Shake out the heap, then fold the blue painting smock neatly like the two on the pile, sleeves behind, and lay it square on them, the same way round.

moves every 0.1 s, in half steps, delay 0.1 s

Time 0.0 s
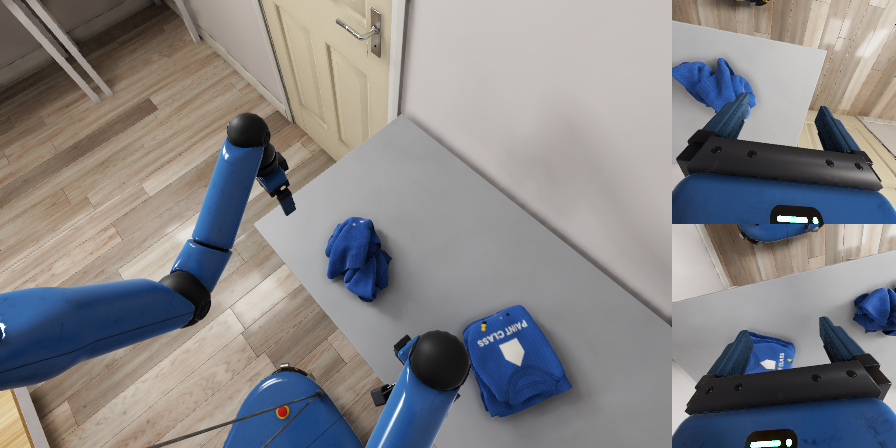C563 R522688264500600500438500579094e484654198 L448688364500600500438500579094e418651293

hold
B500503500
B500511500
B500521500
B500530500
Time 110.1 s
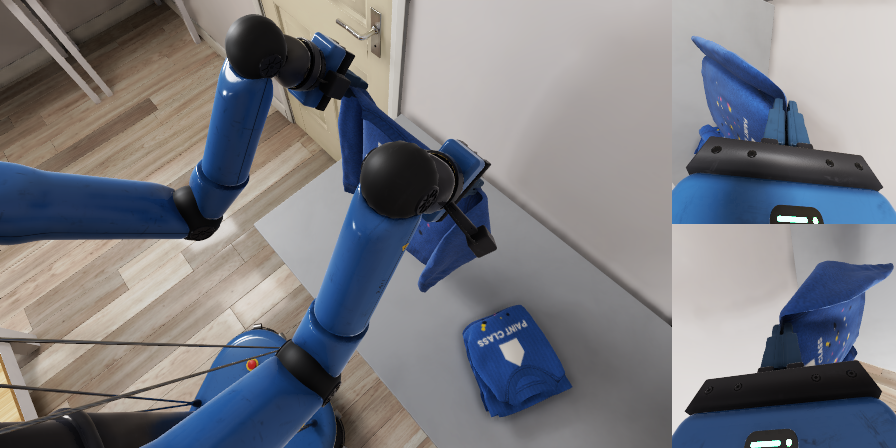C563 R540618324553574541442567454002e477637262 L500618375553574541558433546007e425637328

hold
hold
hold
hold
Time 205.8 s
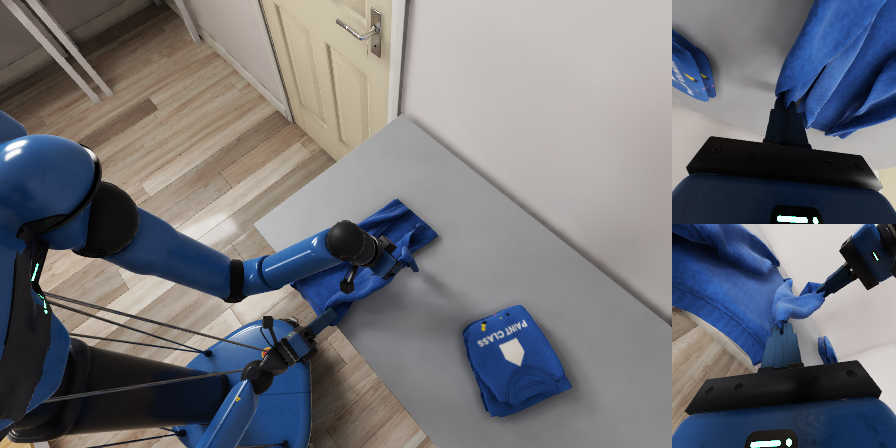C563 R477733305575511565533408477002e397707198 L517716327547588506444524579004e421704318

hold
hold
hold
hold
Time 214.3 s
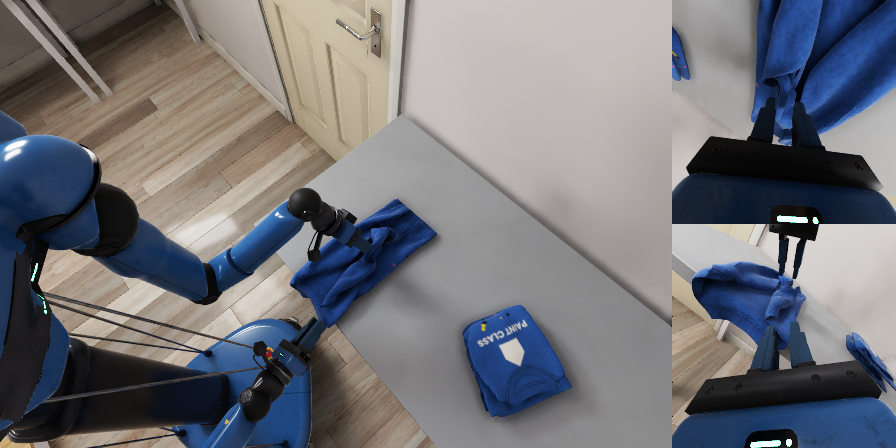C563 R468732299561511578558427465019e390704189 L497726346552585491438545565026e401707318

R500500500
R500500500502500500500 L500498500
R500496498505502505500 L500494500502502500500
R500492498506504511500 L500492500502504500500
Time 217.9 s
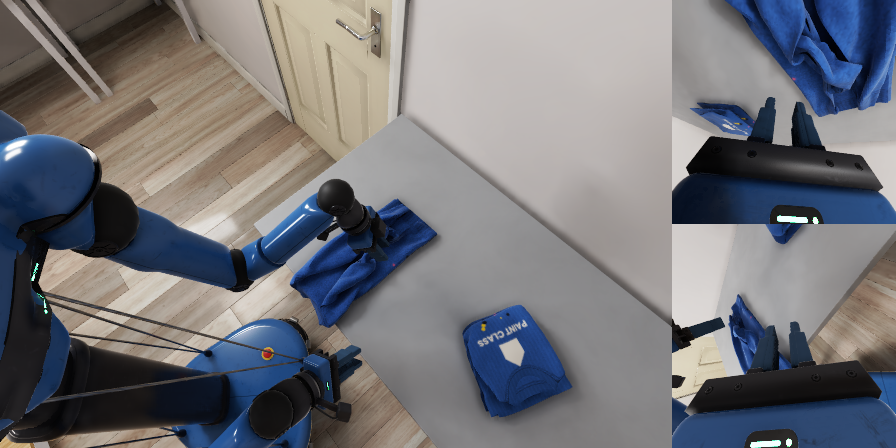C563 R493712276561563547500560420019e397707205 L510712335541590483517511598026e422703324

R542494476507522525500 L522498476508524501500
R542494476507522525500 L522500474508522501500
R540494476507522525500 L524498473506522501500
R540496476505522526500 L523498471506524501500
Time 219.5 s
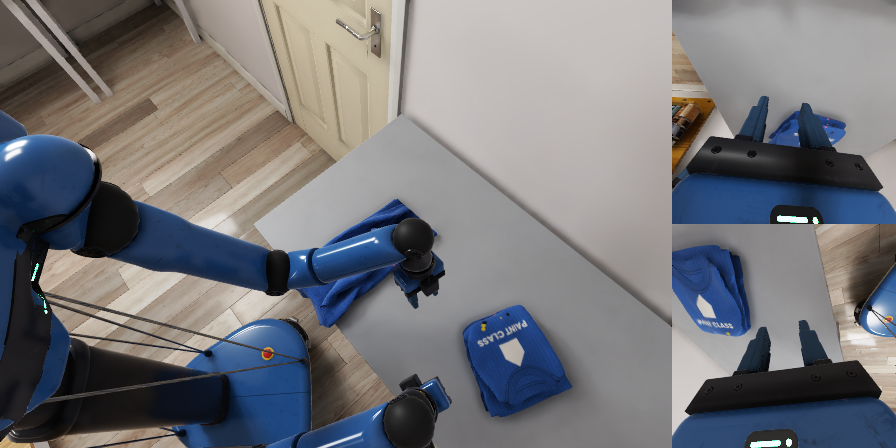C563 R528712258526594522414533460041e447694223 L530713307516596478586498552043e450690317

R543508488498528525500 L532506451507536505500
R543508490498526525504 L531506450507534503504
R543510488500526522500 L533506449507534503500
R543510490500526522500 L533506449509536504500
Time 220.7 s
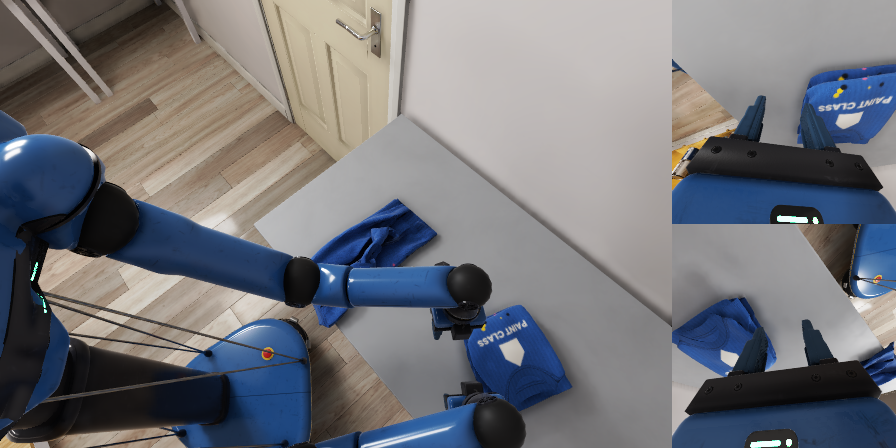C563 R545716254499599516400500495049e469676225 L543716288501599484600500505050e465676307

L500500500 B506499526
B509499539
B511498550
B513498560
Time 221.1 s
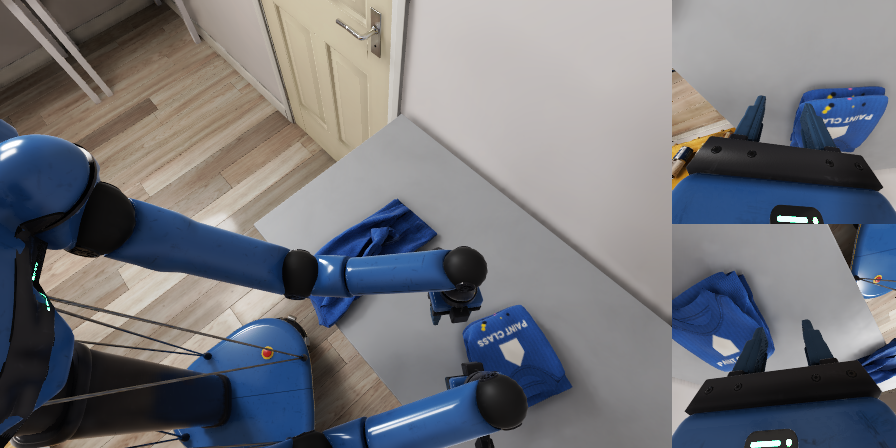C563 R547716265498599517401500488049e474676231 L543716299502599485599500512050e464676313

B515498566
B516498571
B516497574
B516498574
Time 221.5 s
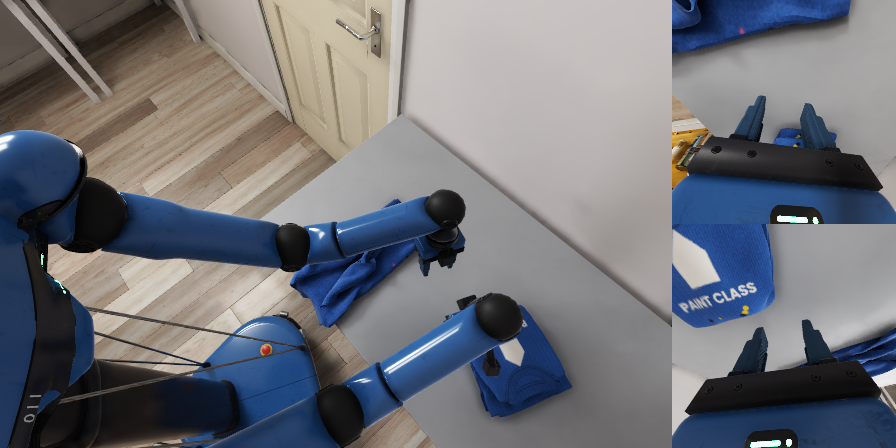C563 R550716298495599516405500468049e485676250 L539716330505599485595500532050e459676328

B516498570
B515498565
B513498558
B510498549
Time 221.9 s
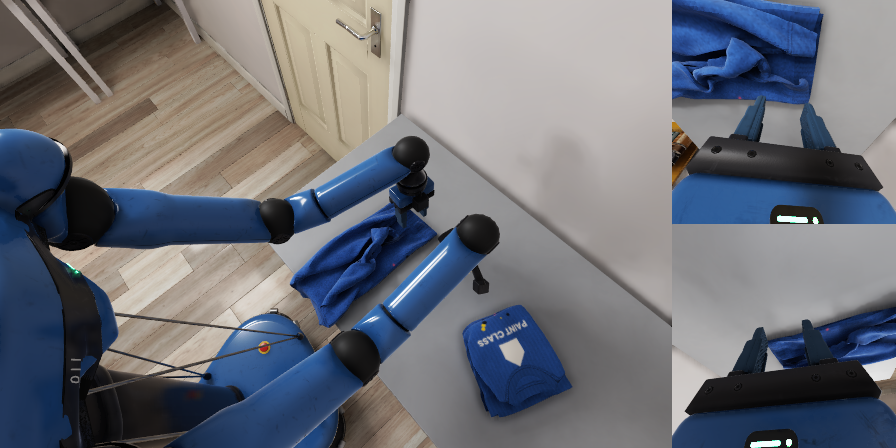C563 R545716334492599514414500449049e492676273 L527716363508599487586500552050e450676343

R500498498 B508498537
B505499524
B503500511
hold
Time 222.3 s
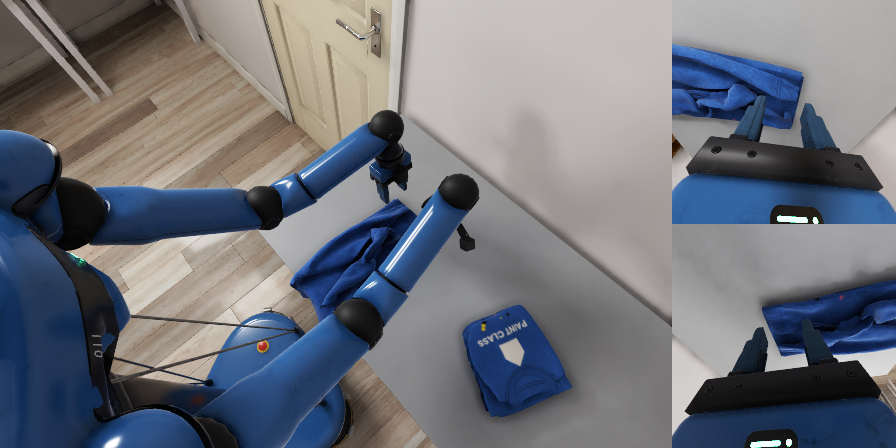C563 R539716352490599513421500439049e493676286 L518716379510599488579500561050e443676350

hold
hold
hold
hold
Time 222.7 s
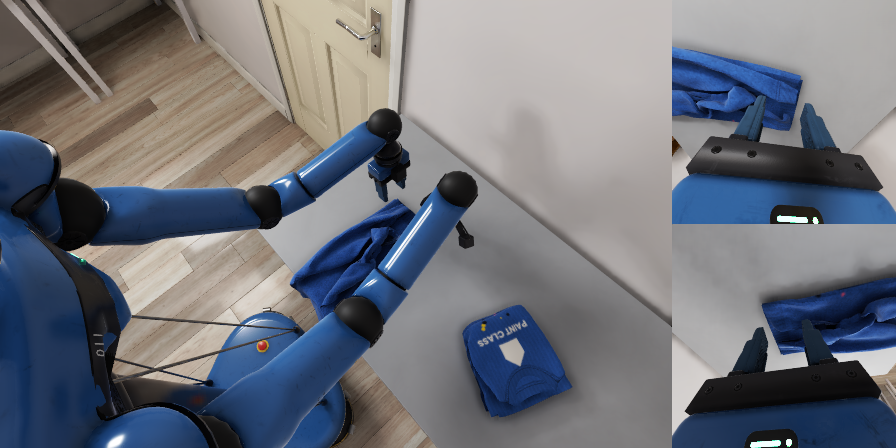C563 R539716353490599513421500438049e493676286 L518716380510599488579500562050e443676351

R505496517492500503497 L513496504497500507497
R512492530487500506494 L525492506497500515494
R515488536485498507500 L530490507497500517500
R512492532485498507500 L526492507497500515500
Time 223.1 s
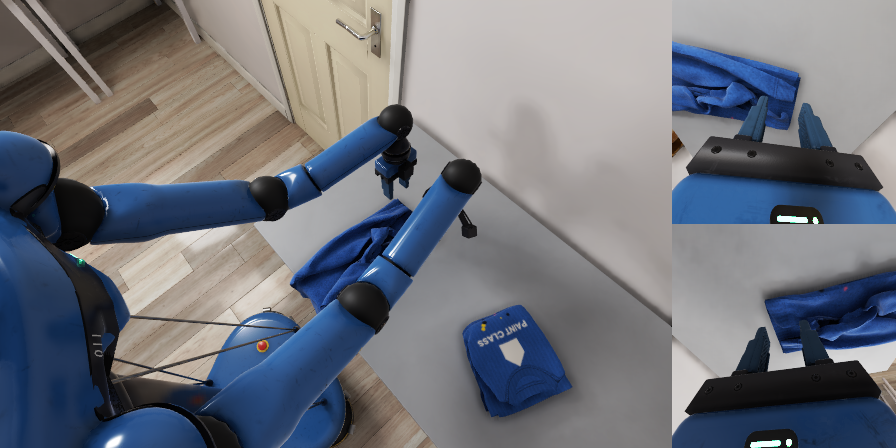C563 R540716357487599507421494439043e496669291 L521715380503599486579507561044e448669352

R506490521491500504500 L517492505498500509500
R499494508
R498498500 L498498498500500500500
hold
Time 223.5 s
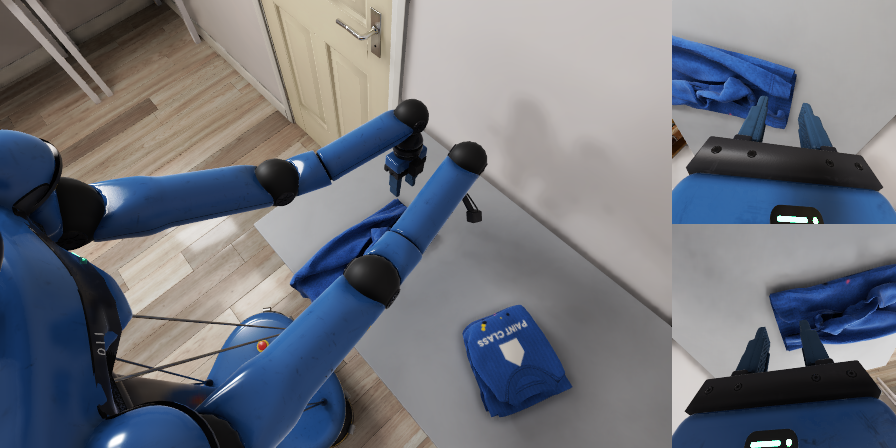C563 R542714361484599501422488439043e501654299 L524714381497599484578512561044e454658355

hold
R500506500 L500506500
R500520500e502516500 L500520500e500518500
R500536500e502532500 L500534500e500532500
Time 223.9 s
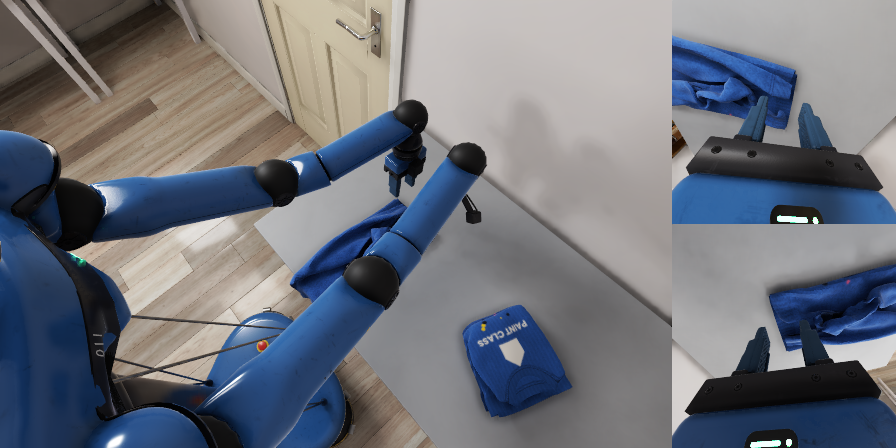C563 R542715361484599501422488439043e500654298 L524715381497599484578512561044e454658355

R500546500e502538500 L500546500e500540500
R500544500e502536500 L502544500e500538500
R500538500e500536500 L500538500e500536500
R500532500e500536500 L500532500e500536500
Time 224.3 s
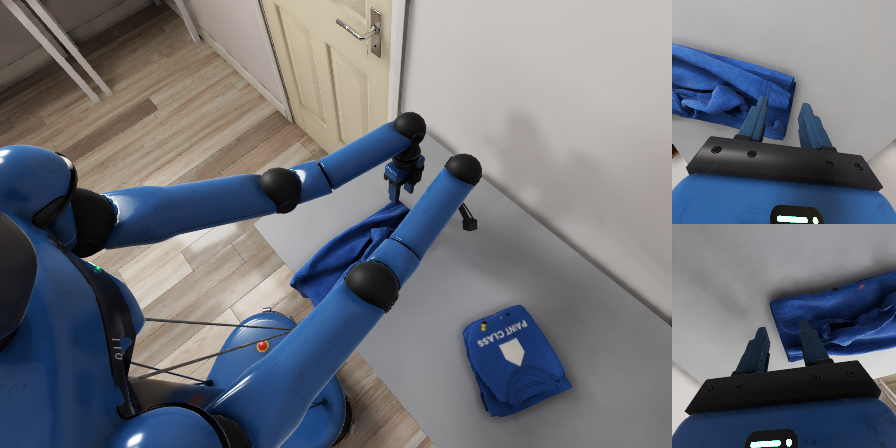C563 R542724361484599501422488439043e501662298 L524724381497599484578512561044e454666355

R498534498e500538500 L498534500e500538500
R498534498e500536500 L500534500e500536500
R500530500e502534500 L500530500e500536500
R500518500e502532500 L500518498e502532500
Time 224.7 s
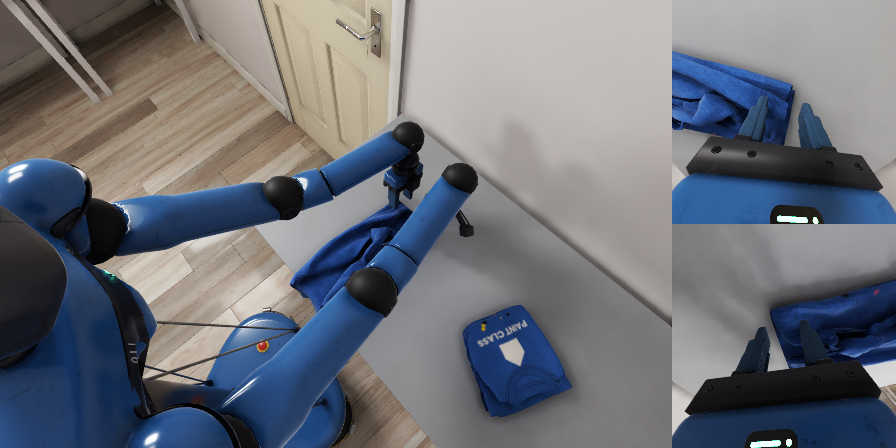C563 R541733361484599501422488439043e500670298 L524733381497599484578512561044e454674355

Re500520502 Le500518500
hold
hold
hold
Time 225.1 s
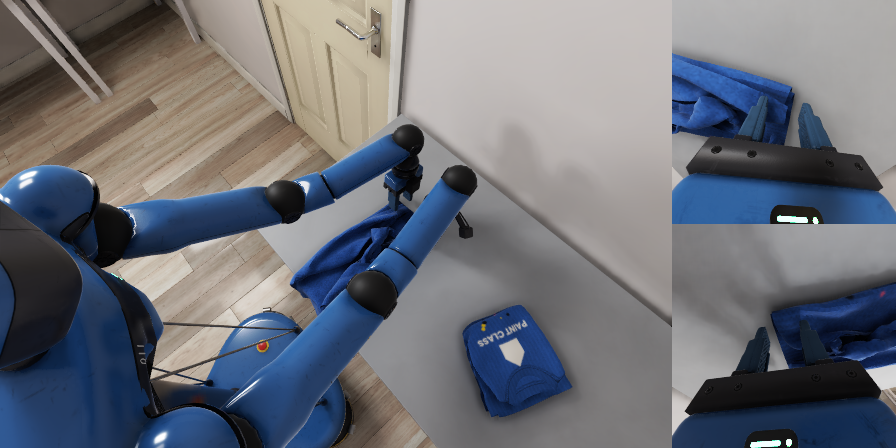C563 R542734361484599501422488439043e500674298 L524734381497599484578512561044e454678355

R500500500
R500502500 L500502500
R500508500 L500506500
R500510500500500502500 L500510500
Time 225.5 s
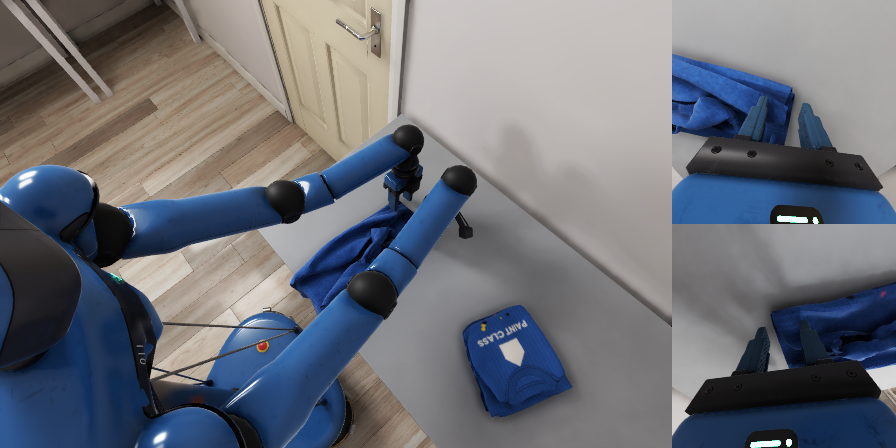C563 R542735361484599501422488439043e500674298 L524735381497599484578512561044e454678355

R500510500 L500512500
R500510500 L500510502
R500510500 L498510500
R500508500 L498508500
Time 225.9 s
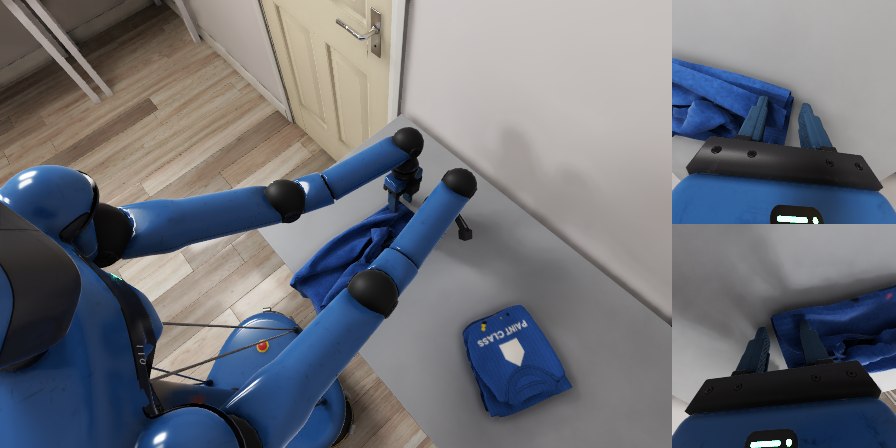C563 R542737361483599501422487439043e501673299 L524737381497599484578512561044e454678355

hold
hold
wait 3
L498500500
R498500500
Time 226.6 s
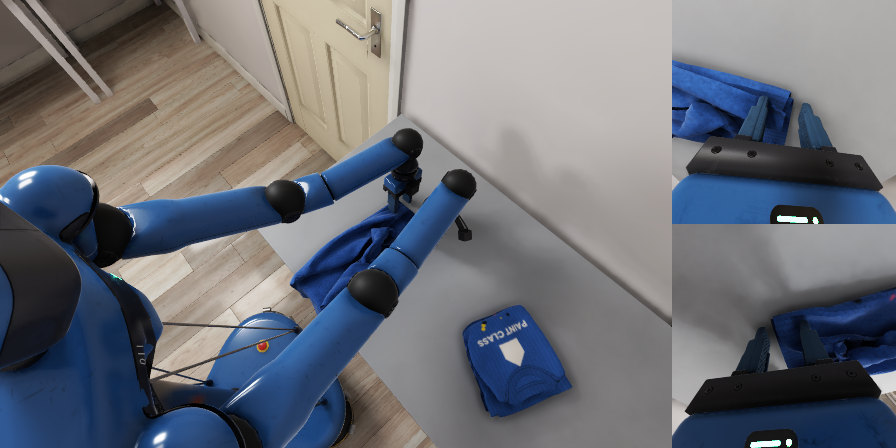C563 R542738361483599501422487439043e501673299 L524738381497599484578512561044e454678355

hold
hold
hold
R500500500 L500502500
R500502500
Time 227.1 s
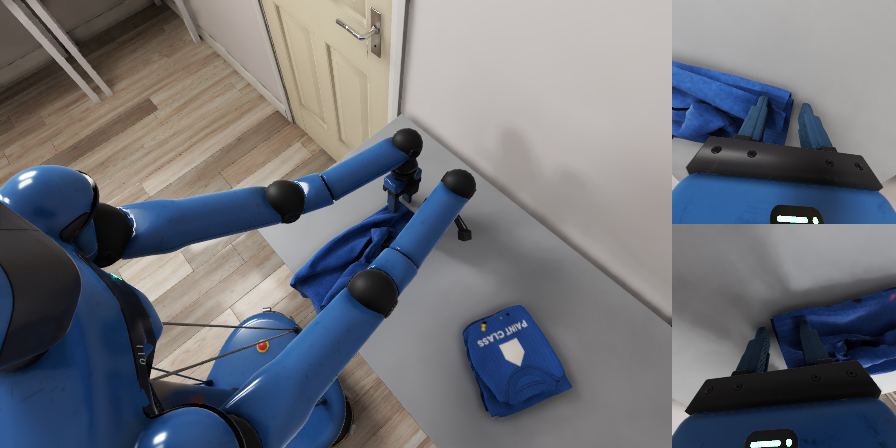C563 R541738361483599501422487439043e501673299 L524738381497599484578512561044e454678355

R500504500 L500504500
R500504500
hold
L500502500
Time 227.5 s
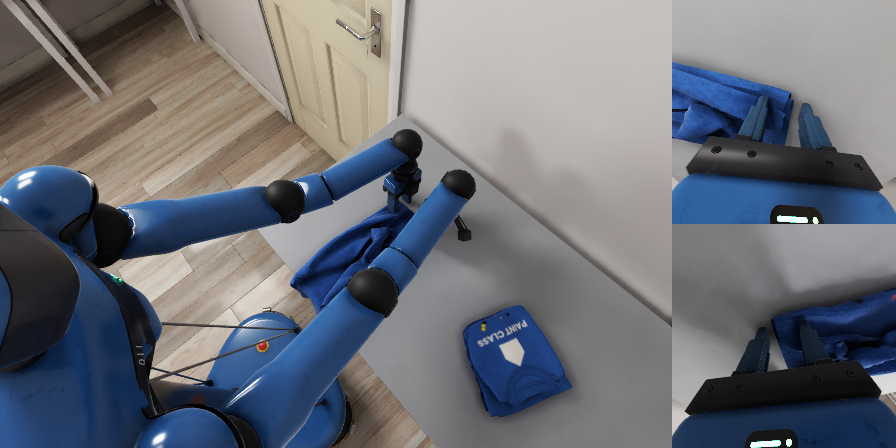C563 R541738361484599501422488439043e501672299 L524739381497599484578512561044e454678355

hold
hold
R498504498500500500497 L498502498500500500496
R498504498500500500493 L498502498500500500492
R495504497 L498502498
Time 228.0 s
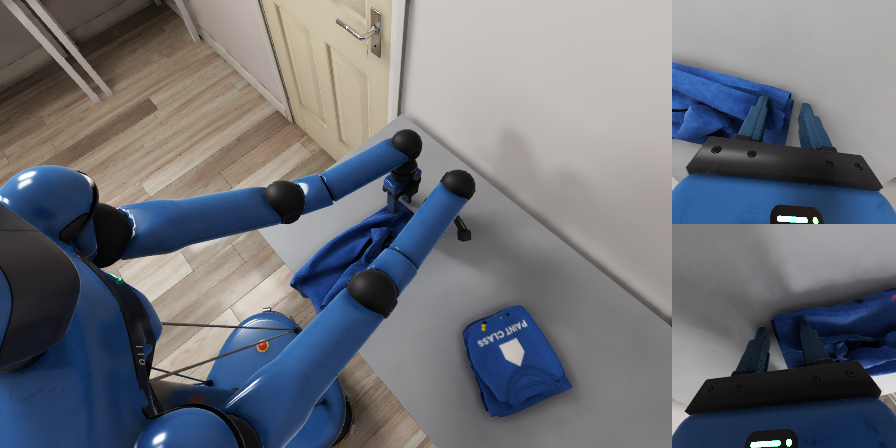C563 R541738361484599501422488439043e501673299 L524739381497599485578512561044e454679355

R495504497498500502489 L495502497500500502488
R495504497
R493504495500500500494 L497502496500500500495
R495504495500500500500 L497502496
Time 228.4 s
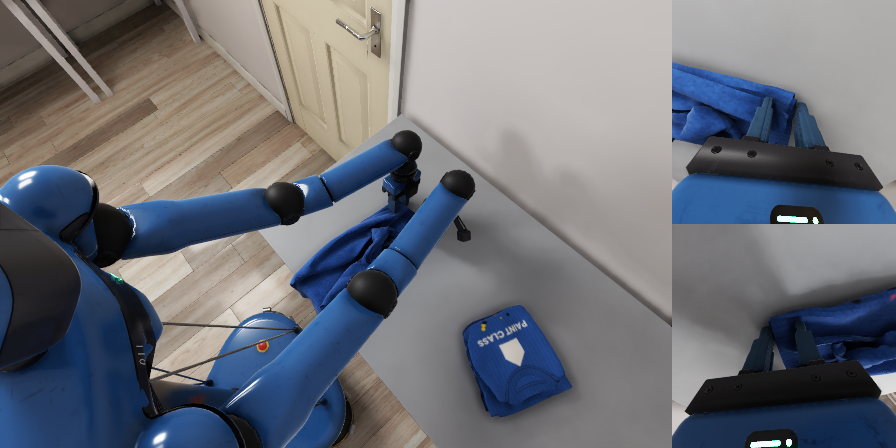C563 R541739361484599501422488439028e501674299 L523739381496599485578512561029e454679354

R495504497500500500495 L498502498500500500495
L498502498
R495504497498500502496 L498502498500500500496
hold
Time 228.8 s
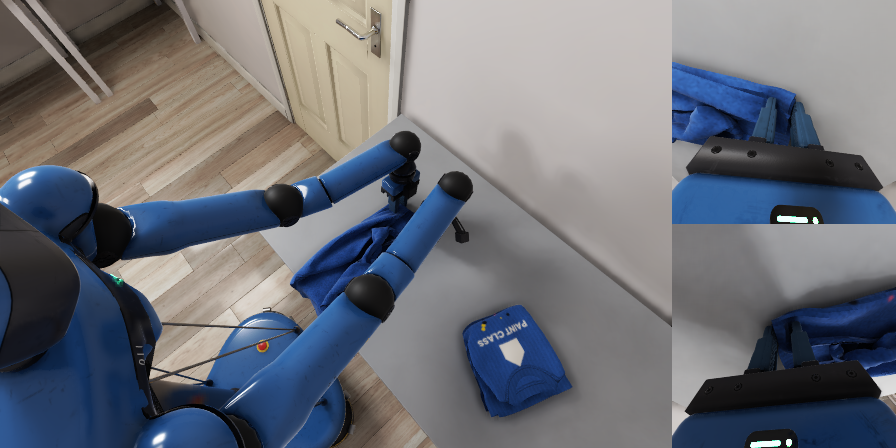C563 R540739360484599501422488439020e499677297 L523739380496599485578512561021e453681354

R498504498500500500496 L498504498500500500496
R497504496 L497504496
R497504496500500500495 L497504496500500500495
R498504498
